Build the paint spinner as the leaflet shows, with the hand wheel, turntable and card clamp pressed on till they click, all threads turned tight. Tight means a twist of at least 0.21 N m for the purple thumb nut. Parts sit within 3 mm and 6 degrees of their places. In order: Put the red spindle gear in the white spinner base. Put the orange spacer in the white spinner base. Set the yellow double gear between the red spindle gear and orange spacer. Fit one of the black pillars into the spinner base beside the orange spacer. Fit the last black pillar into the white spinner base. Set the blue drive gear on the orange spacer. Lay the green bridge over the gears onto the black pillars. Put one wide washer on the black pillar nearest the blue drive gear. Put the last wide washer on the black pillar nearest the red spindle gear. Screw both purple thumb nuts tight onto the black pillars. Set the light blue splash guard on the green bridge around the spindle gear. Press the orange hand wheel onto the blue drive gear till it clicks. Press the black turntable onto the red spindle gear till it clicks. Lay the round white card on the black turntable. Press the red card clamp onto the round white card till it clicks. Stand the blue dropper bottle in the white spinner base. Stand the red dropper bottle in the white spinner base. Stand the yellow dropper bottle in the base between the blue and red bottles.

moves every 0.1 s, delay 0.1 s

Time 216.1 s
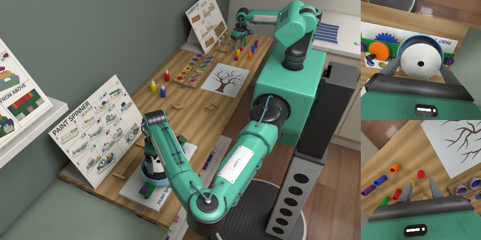C543 R590743677500600501421500438045e676678639 L479733439500600499457499410107e518682355

hold
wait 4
L500504499
L500509498
L501509499
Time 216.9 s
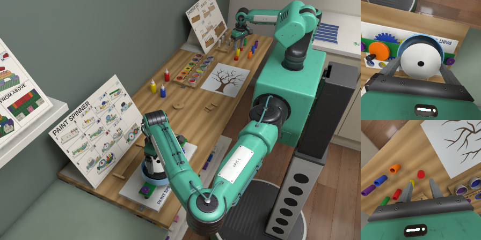C543 R590743677500600501421500438045e676678639 L478734439500600499457499410107e518682356

L501507499
hold
hold
hold
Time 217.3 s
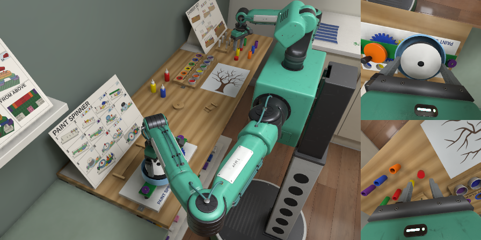C543 R590743677500600501421500438045e676678639 L478737439500600499456499410107e518682355

L501503500
L501506500
hold
hold
